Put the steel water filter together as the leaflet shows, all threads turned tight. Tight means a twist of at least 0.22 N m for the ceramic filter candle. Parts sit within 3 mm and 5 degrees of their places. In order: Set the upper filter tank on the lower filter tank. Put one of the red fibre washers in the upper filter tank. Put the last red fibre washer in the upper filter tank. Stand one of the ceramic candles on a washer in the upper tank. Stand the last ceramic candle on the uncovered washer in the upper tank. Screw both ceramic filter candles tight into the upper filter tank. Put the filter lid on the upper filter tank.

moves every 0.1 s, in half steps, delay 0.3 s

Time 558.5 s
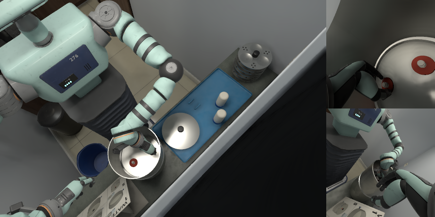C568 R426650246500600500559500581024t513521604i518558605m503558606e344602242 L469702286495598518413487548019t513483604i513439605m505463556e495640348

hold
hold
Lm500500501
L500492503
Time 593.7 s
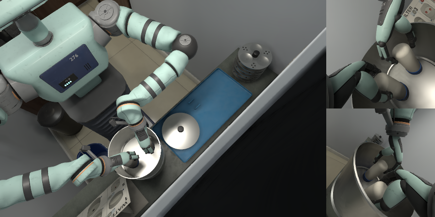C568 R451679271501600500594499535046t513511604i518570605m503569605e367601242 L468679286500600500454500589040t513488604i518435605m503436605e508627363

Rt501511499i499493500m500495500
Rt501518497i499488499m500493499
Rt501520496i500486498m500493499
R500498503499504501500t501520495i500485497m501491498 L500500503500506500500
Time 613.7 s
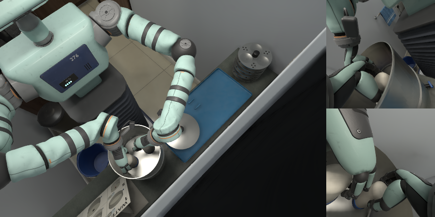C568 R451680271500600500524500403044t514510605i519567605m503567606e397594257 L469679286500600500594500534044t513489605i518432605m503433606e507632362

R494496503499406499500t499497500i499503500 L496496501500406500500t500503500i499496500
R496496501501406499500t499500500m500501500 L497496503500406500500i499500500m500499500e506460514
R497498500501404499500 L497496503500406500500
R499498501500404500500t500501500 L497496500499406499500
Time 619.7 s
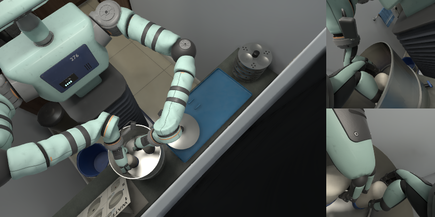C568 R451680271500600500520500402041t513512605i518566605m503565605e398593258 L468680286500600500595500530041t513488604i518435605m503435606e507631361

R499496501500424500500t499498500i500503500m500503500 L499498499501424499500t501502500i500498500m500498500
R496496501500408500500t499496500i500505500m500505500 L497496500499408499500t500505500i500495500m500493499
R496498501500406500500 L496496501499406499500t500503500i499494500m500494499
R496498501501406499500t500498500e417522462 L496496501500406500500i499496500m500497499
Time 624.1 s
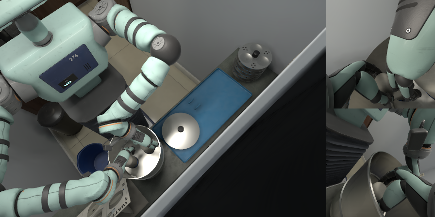C568 R451679271500600500539500592050t513508605i518570605m503570605e374619241 L469679286501600500404501529049t513492605i517430605m504430605e492606343

Ri500495500m500495500 Li500505500m500505500
Ri500497500m500500499 Li500499500m500505500
Rt500508499i500496499m500498499 Lm500505500
Rt500517498i499492498m500496499 Lt500495500i500503500m500501500
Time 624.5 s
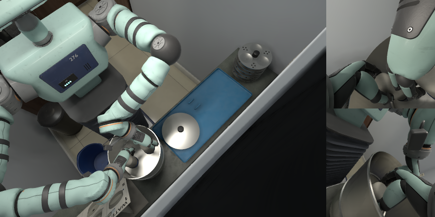C568 R451679271500600500539500592044t513508605i518565606m503565606e374619241 L469679286500600500404500529044t513492605i517435605m503436605e493606344

Rt501523496i499488497m500493498 Lt500487499i500509499m500503499
Rt500521497 Lt501479497i500514497m500506497
Rt501522496i499486497m500491498 Lt501478497i500514497m500507497
R500496503500522500500e489490497 L500498503501522501500t501478496i500515496m500509497
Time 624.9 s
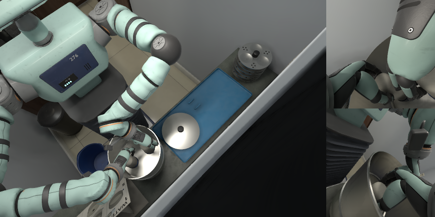C568 R451679271500600500539500592041t513510604i518564605m503564605e374619241 L469679286500600500404500529043t513492605i517435605m503438606e493606344

R500498503500562500500 L499498501501560501500i500515497
R500498503500588500500i500486497m501492498e463446498 L497498503500586500500t501478496m501508498
R501498501499596501500 L499498504499596501500
R501498501500588500500 L499498504499590501500
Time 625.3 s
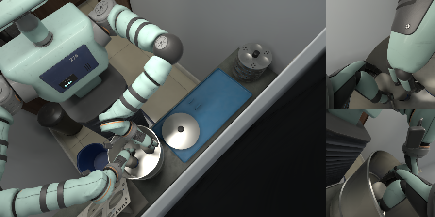C568 R451679271500600500551500586040t513510604i518563605m503563605e373618240 L469680286500600501409500541040t513490604i518437605m503439605e494607345

R499498504501572499500e522420527 L499498504499576501500
R497498506500562500500e513468513 L499498504500564500500
R497498503500566500500 L499498504500566500500
R499498501500580500500 L497500506501580501500e518502542
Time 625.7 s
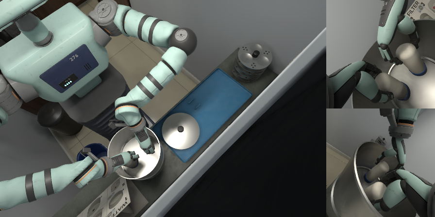C568 R451680271500600500593500536040t513510604i518563605m503563605e369601242 L469679286500600500454500589040t514489604i519436605m504438605e506617359

R500498503499592499500 L499500507500592503500
R500498503499598499500 L500498508500596503500
R500498503499598499500 L500498508499598501500
R500498503499598501500e586480538 L502500507499598501500t499481496i498518496m500511497
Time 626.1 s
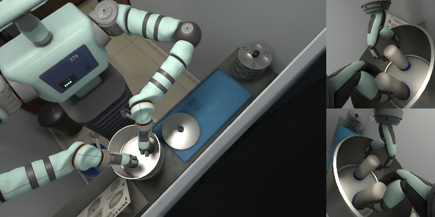C568 R451680271499600501598501482040t512511604i519563605m503564605e370600243 L468680286501600501508499600040t514489604i519436606m504438605e510619369

R499498504499598501500 L502500507501596501500
R499498504499598501500 L502498507501598501500
R501498504499582501500 L502498507499584501500
R503498503499544501500 L503498506499546501500
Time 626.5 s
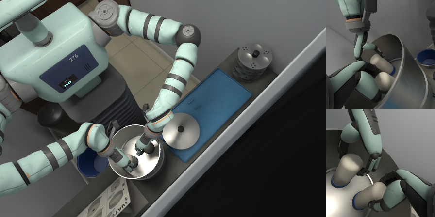C568 R451680271501600501561500421040t512511604i519563605m503564605e384599248 L468680286501600500572500569040t514488604i518435606m503437605e511623370

hold
Rt504521496
hold
hold
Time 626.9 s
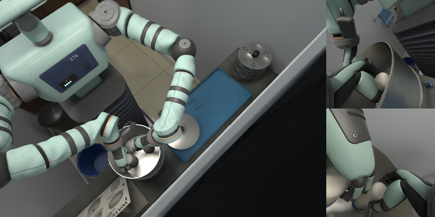C568 R451680271501600500519500402040t512511604i519563605m503563605e397594257 L468680286499600499596501528040t513488604i517435606m503437605e507630362

R501498504499498501500t501511499i499493499m500496499 L503498506501498499500t500490499i500509499m501506499
R501498504500496500500t499500500i500500501m500500501 L503498506501494499500t500499500i500500501m500500501
R501498504500494500500t499499500i500501500m500501500 L503498506501492499500t500501500i500499500m500499500
R501498504500486500500t500499500i500501500m500502500 L503498506500486500500t500502500i500499500m500499500
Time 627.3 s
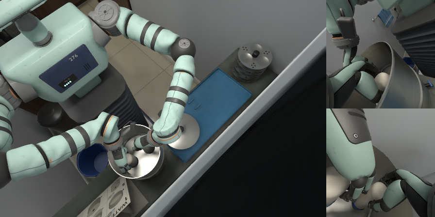C568 R451680271501600500519500402040t513510604i519563605m503563605e398594258 L468680286500600499596501528040t513489604i517435606m503437605e507630361

R501498504500456500500t500499500i500502500m500502500 L503498503500456500500t500502500i500499499m500499499
R500496503500424500500t500498500i500503500m500503500 L503498503501422499500t500503500i500499500m500499500
R497496503500408500500t500495500i500507500m500506500 L500498503501408499500t500504500i500496499m500494499
R496498501500406500500t500497500e419530455 L499498501500406500500i500497500m501494499
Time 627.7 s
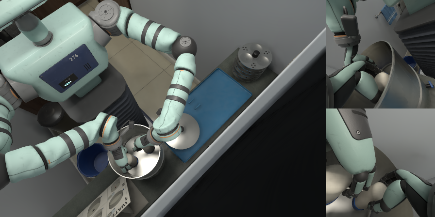C568 R452680271500600500529500404045t512508604i518565605m503566605e397594256 L468680287500600499592500538045t512490604i517432606m503433606e507630363

R497498500500406500500t500499500 L497496500499404501500i500497499
R497498500501406499500t500501500 L497496500499406501500i500499500m501499500
R496498501501406499500i499500500 L499496501500406500500i500501500
R497498503500408500500t500501500e476476502 L500496500500408500500t500499500
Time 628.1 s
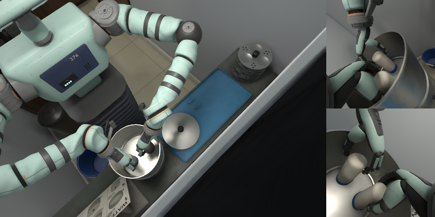C568 R452680271499600500582501443054t512505604i518571605m503571605e381600246 L469680287501600501547499588053t512494604i518427605m503427605e511621370

R499496501501420499500 L499496499499420499500m500501500
R503494500501436499500 L500496500499434499500
R503494500499442499500e498524493 L501496501499440499500
R501498501499432499500 L500498503500432500500
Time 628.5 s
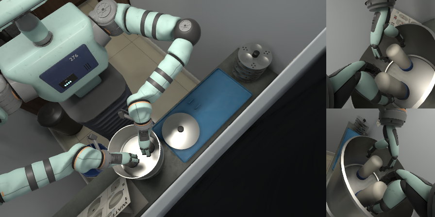C568 R451680272499600499600501509053t512506604i518572605m503572605e370600243 L469680286500600501481499598054t512494604i518428605m504427605e509615367

R496498501500416500500 L497498500500416500500
R494496500503408500500 L497496500501408499500
R496496501503406500500 L497496500501406499500
R499496504501434499500 L499496501501434499500
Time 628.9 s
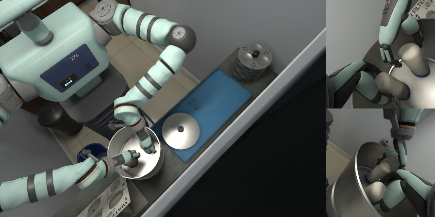C568 R452680271499600499583501556053t512506604i517572605m503572605e369604242 L469680287499600500435500576053t512493604i518428605m504428605e504612358

R500498508500472500500 L501496504500472500500
R500498508 L502496507
L502496507500498500500
Lm499499500
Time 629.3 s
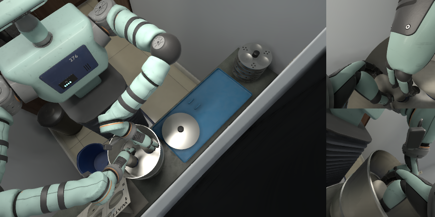C568 R451679271501600501541499591053t512506604i517572605m503572605e374618241 L469680286500600500405500531053t512493604i518428605m504428605e493605344

L501498504500500500500
Lm498498500
hold
Lm498497500
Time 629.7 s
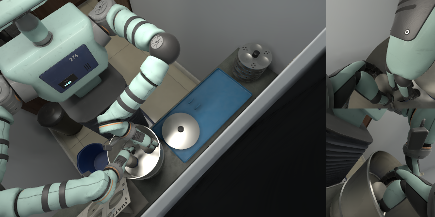C568 R451679271500600500540500592053t512506604i517572605m503572605e374618241 L469680286500600500405500530052t512493604i518428605m504429605e492605343

hold
hold
hold
Rt500504500i500497500m500497500 Lt500496500i500504500m500503499
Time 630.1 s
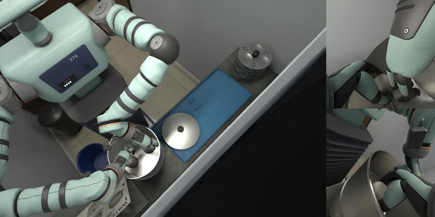C568 R451680271500600500540500591053t512506604i517572605m503572605e374618241 L468680286501600500405500530052t512493604i518428605m504429606e492604343

Rt500505500i500496500m500495500 Lt500494500i500505500m500505500
Rt500505500i500496500 Lt500499500i500505500m500505500
Rt501500500i500495500m500495500 Li500505500m500505500
Rt500499500i500495500m500495500 Li500505500m500505500
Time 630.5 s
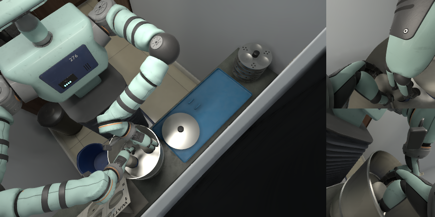C568 R451680271500600500540500591050t513507604i517570605m503570605e374618241 L468680286501600500405501530050t512493604i518430605m504430605e492604343

Ri500495500m500495500 Li500505500m500505500
Rt499500500i500495500m500495500 Li500505500m500505500
Ri501500500m500495500 Li500505500m500505500
Rt500507500i500497499m500499499 Li500501500m500501500
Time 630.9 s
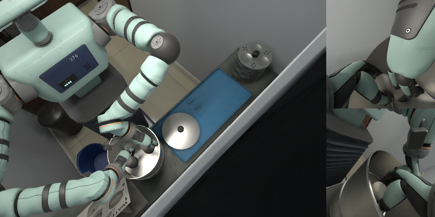C568 R451680271500600500540500591045t513508604i517565606m503564605e374618241 L469680286500600500405500530045t513494604i518436605m504437605e492605343

Rt501515499i500492499m500497499 Lt500489500i500505499m500502499
Rt501523497i499487497m501495498 Lt500481498i500509498m500504498
Ri499487497m501493498 Lt501476497i500513497m500506498
R500496503500508500500t501522496i499485497m501491498 L500498503500510500500m500507498
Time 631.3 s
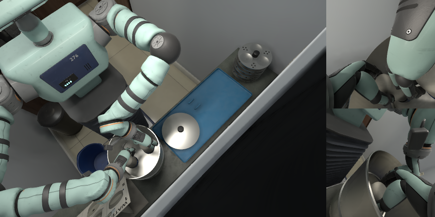C568 R451680271500600500540500591043t513508605i518564605m503562605e374618241 L469680286500600500405500530043t513494604i518438606m504439606e492605344

R500498503500544500500e476476496 L500498503500544500500t501477497i499514497m500508498
R501498501499580499500 L500498503500578500500
R503498503499594499500 L501500504500594500500
R503498503500592500500 L500500506499594501500
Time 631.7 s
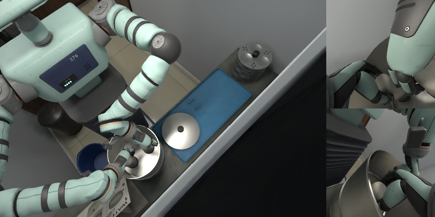C568 R451680271500600500547500588040t513510605i518563605m504562605e374618241 L469680286500600500407500537040t513492604i518438605m503440605e493605344

R501498501500578500500 L502500507499580501500
R499498504500564500500e517448520 L503500506500566500500t498478496i499516496
R500498506501560501500e496512496 L503500506500562500500
R500498503500572500500 L500500506501574501500
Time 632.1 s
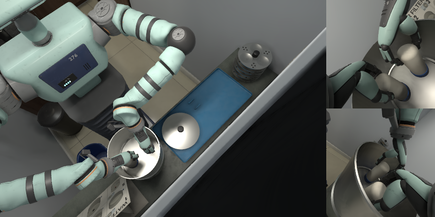C568 R451680271500600499592500540040t513510604i518563605m504562605e369604242 L468680286500600500449500586040t515491605i518437606m503439605e505614358

R503498500499588499500 L503500506501588501500t495479496m501509497
R506498500499596499500 L504500507499596501500
R504498501499598499500 L506500508499596501500
R504498501499598501500 L507500507499596501500t495481497i500518496
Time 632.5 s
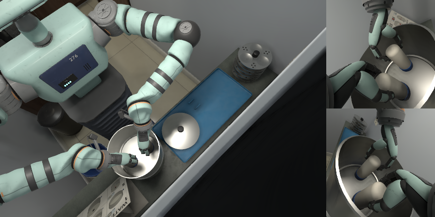C568 R451680271499600500599501490040t513510604i518563605m504562605e370601243 L468680286501600501500499600039t516490605i518437606m503439605e510617367

R504500501499598501500 L507500504500598503500
R503500500499596501500e587468554 L506500506501598501500
R503500500499594501500t503523496m500493498 L504500504500596500500
R503500500499566501500e559474549 L506500503499566501500
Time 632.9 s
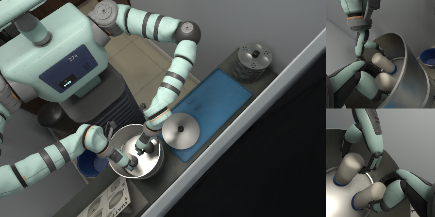C568 R451680271500600501567500426040t513509604i518562605m504561605e382601246 L468680286501600500566499575040t514489605i518436606m503438606e511621370

R503500500
R501500499499506501500 Lt501481497m501512497
hold
L504500501501500499500
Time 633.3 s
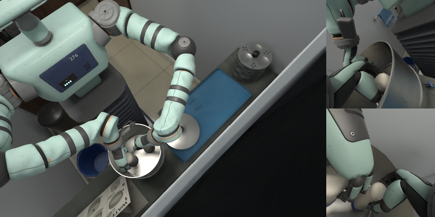C568 R451679271501600500518500402040t512508604i517561605m503560605e397594257 L468679287499600499596501528040t511489604i519437606m503437606e507629362

R503500500 L504500501
Rt503521498i500490498m500495499 Lt502484497i498515496m500510497
R503500500499498501500t501509499i500496499m500498499 Lt501493499i499506499m500504499
R503500500499496501500t500499500i500501500m500501500 L506500503501496499500t499500500i500499500m500499500
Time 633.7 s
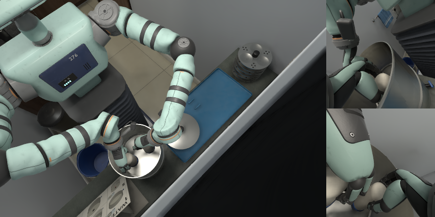C568 R451679271501600500517500402040t513508604i517561605m503560605e398594258 L468679287500600500596501528040t511489604i519437606m504437606e507629361

R501500501501494501500t500499500 L506500503501492499500t500501500
R501500501501490501500t500499500i500502500m500502500 L504500501500490500500t500502500i500499500m500499500
R501500501499462501500t501499500i500503500m500503500 L504500501500462500500t500503500i500500499m500499500
R503498503499428501500t501497500i500506500m500505500 L504500501501428499500t500505500i500498500m500497500
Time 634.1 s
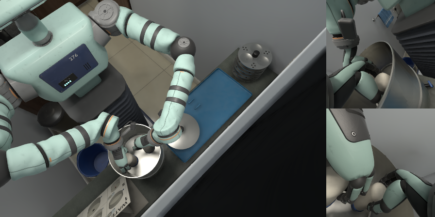C568 R451680270501600500519500402043t512506604i517562605m503561605e398594258 L468680287500600500596500529043t511490604i519434606m504435606e507629361

R501498504500410500500t500497500i500509500m500510500 L503500503501410499500t501504500i499496500m500494499e519450541
R497498503500406500500t499498500 L500498503499404499500t501502500m500494499
R496496501500406500500t499500500 L497496503499406499500t502501500i498498500m500497499e502434513
R496496501501408499500t500502500 L494496503499408501500t502501500i499500500
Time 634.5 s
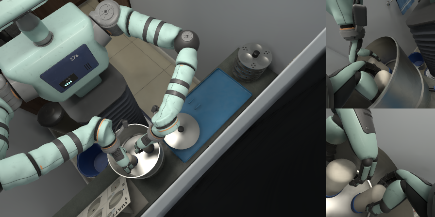C568 R452680271500600500554500416051t513502604i518566605m503565605e391597252 L469680286500600501578499562050t511493604i519429605m504431606e509627366

R497498503501408499500t500503500e443504484 L497496503499408501500t501500500i499501500m499501500
R497500503500406500500t500504500 L499496501499406501500
R497496503500416500500t500504500e495460511 L499496499499416499500t500499500i500501500
R500494500501432499500 L501496499499430499500
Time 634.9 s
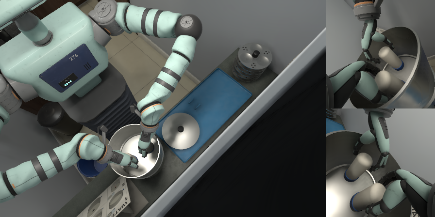C568 R452680271499600500595501470058t513502604i518572605m503572605e374602243 L469680287500600501519499598055t513494604i518426606m504427605e510614370

R503494500501442499500e500508497 L500496500499440499500
R503496500499436499500 L497498503500436500500
R496498501500420500500 L497498500500420500500
R494498503503408500500 L496498499501410499500
